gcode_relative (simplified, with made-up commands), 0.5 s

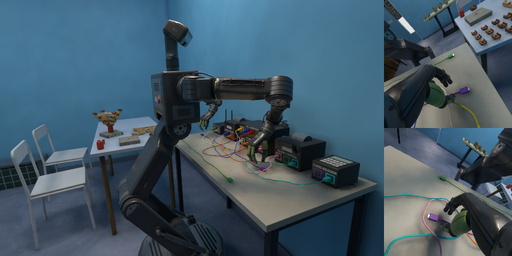R 348 -253 44, -2 -14 -99, -99 14 0, 26, tips 15 26 124, 24 67 125, 6 67 125, -10 40 66, -21 39 60. L 360 402 66, -4 14 -99, 98 19 -1, 25, tips 15 -27 124, 24 -67 125, 6 -67 125, -10 -40 66, -21 -39 60. Base. Camera -274 -994 444, 35 91 -24, 93 -37 -5

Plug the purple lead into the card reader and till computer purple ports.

T1 G91 G1 X1.2 Y-9.7 Z-4.2 A0.0 B0.0 C0.0 S26.4
T2 G91 G1 X-0.5 Y7.7 Z-11.2 A0.4 B-0.5 C1.0 S25.4
